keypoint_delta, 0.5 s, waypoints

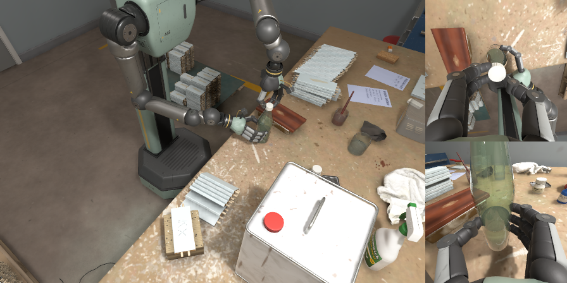R 225 870 813, 96 28 -6, -7 0 -100, 47, tips 0 -33 143, 23 32 147, 0 31 147, -23 31 147. L 227 721 820, 1 100 0, -79 1 -61, 14, tips 0 17 144, 23 -16 146, 0 -15 146, -23 -84 143. Camera 938, 1 76 65, 100 -1 0

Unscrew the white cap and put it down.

R501500502499500481499499511t500526493i500481495m500482495r500482495 L499498499512501507486501495t500471484i500525488m500524488r500495496
